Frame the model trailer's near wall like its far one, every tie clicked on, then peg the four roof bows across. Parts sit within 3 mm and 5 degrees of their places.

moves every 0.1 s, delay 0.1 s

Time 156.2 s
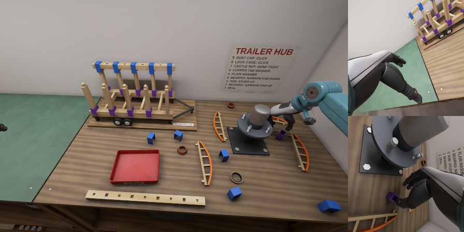C544 R610627366538592496436529571045t515517624i521577626m504577625e614576282 L379584308500600500526500403096t515512623i521394624m504394625e364557218 E486544

R506498497504518511500t500495500
R509497496506526516500
R510496495507530519500
R510496495507531519500
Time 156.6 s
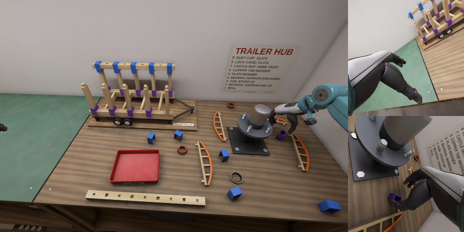C544 R611626365522597494452517586058t515511624i521583626m504583625e616577278 L379584308500600500526500403096t515512623i521394624m504394625e364556218 E486544

R510497495507532520500
R509497494507532520500
R509497493507532520500
R510497493507532519500e491525476
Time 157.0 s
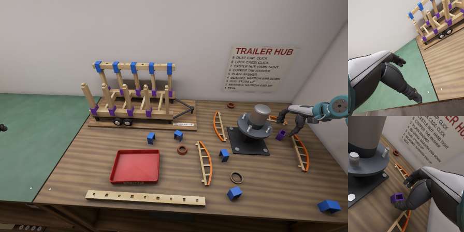C544 R614625363491600501494499600058t515511624i521583626m504583625e618581267 L379584308500600500526500403096t515512623i521394624m504394625e364556218 E486544

R509498493507532519500e486528477
R508499493507532520500e484527479
R508500493507531519500
R507503493506528517500
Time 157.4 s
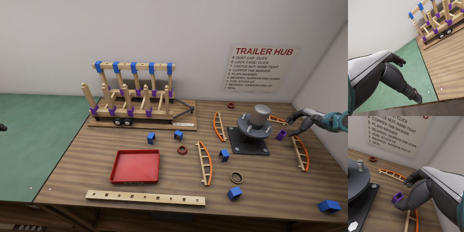C544 R618623361465591524547494588058t515511624i521583626m504583625e611594255 L379584308500600500526500403096t515512623i521394624m504394625e364556218 E486544

R504509496505521513500
R502516498503513508500
R501516499501506504500
R500513499500502501500
